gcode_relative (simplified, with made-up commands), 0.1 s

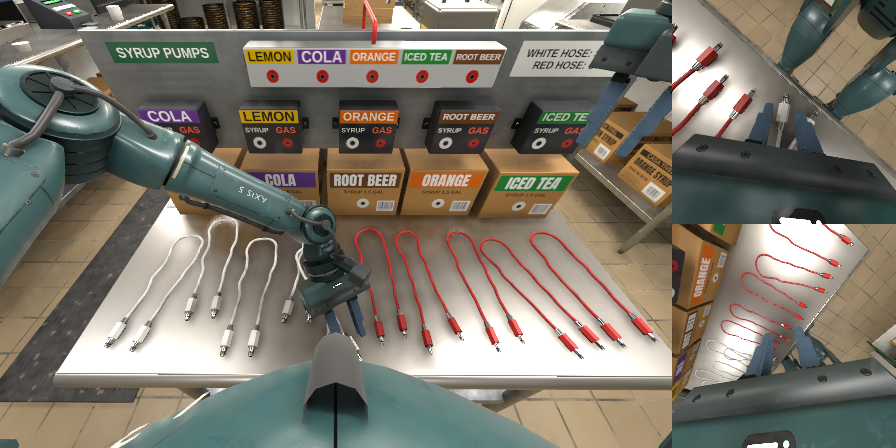R 419 -333 351, -1 -1 -100, -71 -71 1, 30. L 308 -25 38, -51 -30 -81, -50 86 -1, 30. Base. Head 0 46. Camera 110 0 519, 70 0 -72, 0 -100 0

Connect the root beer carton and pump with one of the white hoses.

T2 G91 G1 X-0.5 Y-0.3 Z-7.7
